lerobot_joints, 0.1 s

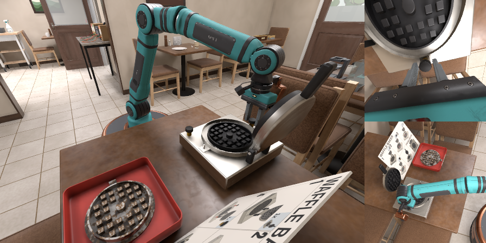R joints -20 20 86 0 74 -71, 801 268 849, 0 0 -100, -100 -2 0, 37. Camera 1151 -236 1200, -74 40 -54, 49 87 -2
{"j1.pos": -19.9, "j2.pos": 19.7, "j3.pos": 86.3, "j4.pos": -0.1, "j5.pos": 73.7, "j6.pos": -71.5, "grip.pos": 34}

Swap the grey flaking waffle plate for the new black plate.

{"j1.pos": -20.0, "j2.pos": 19.7, "j3.pos": 86.3, "j4.pos": -0.2, "j5.pos": 73.8, "j6.pos": -71.2, "grip.pos": 18}
